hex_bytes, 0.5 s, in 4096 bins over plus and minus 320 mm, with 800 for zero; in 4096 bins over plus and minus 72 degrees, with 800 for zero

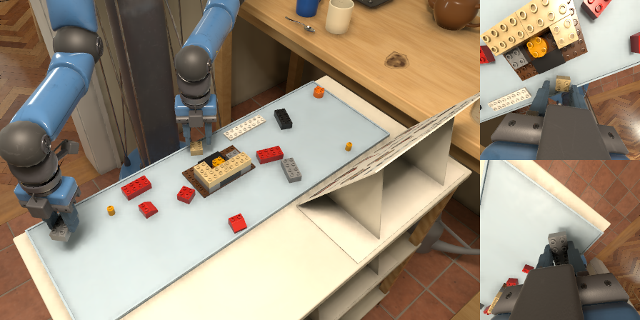R -335 710 470, 0 100 0, -99 0 12, 30. L -86 743 750, 0 100 0, -100 0 -6, 40. Base. Camera 804, 2 74 67, 100 -3 0

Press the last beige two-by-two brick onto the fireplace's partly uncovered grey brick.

800800800800800800FC57DA8268327FE7FB791923800800800
